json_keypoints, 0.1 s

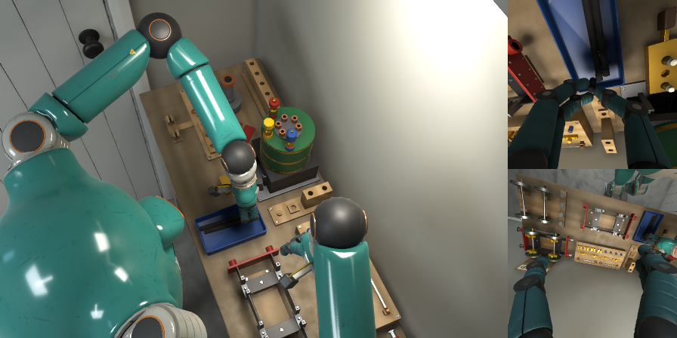R 295 -303 404, 0 -1 -100, 0 100 -1, 126, tips 0 -75 146, 12 74 147, -12 74 147. L 373 -19 78, 5 -13 -99, 55 83 -8, 2, tips 0 10 145, 12 -12 147, -12 -5 146. Base. Camera 30 -445 1277, 31 38 -87, 80 -61 2
{"right": {"points": [294.1, -302.3, 523.9, 294.7, -376.1, 404.3, 294.6, -230.0, 403.4], "thumb": [0.0, -74.9, 145.6], "index": [11.5, 73.7, 146.7], "middle": [-11.5, 73.7, 146.7]}, "left": {"points": [366.4, -2.5, 196.3, 378.8, -9.6, 76.6, 366.7, -27.7, 78.4], "thumb": [0.0, 10.2, 145.2], "index": [11.5, -12.2, 146.9], "middle": [-11.5, -5.2, 145.5]}, "base": [0.0, 0.0, 0.000]}

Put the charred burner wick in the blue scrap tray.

{"right": {"points": [293.7, -301.8, 524.8, 294.6, -375.5, 405.1, 294.5, -229.4, 404.4], "index": [11.5, 73.6, 146.8], "middle": [-11.5, 73.6, 146.8]}, "left": {"points": [358.5, -23.1, 196.4, 369.1, -30.4, 76.7, 357.9, -46.9, 78.3], "thumb": [0.0, 7.0, 144.1], "index": [11.5, -7.3, 145.0], "middle": [-11.5, -5.1, 145.8]}}
